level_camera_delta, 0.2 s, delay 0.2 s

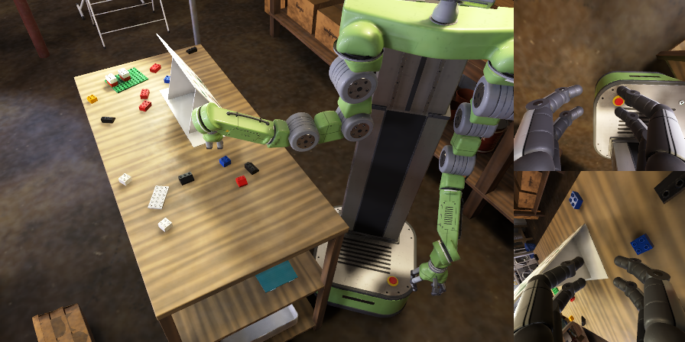R -161 945 1065, -2 79 62, 0 62 -79, 44, tips 18 -30 147, 18 30 147, -18 30 147, -18 -30 146. L 611 1423 721, 0 100 0, -96 0 26, 49, tips 18 33 146, 18 -33 146, -18 -33 146, -18 33 146. Base. Camera 1865, -1 73 68, 100 2 0

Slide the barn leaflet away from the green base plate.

R515506573518551549499i500500500m500500500r500500500 L500500500500500500501t500500500i500499500m500499500r500501500
